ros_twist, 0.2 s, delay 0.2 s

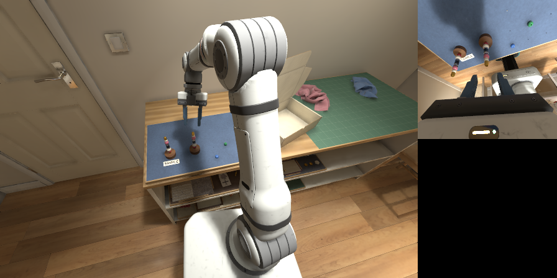R 479 170 987, -49 9 -87, -18 -98 0, 45. Camera 0 143 1456, 63 -6 -77, -9 -100 0

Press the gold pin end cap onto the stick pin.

twist: {linear: {x: 0.019, y: -0.003, z: 0.042}, angular: {x: 0.00, y: 0.00, z: 0.00}}
gripper: {position: 0.069}
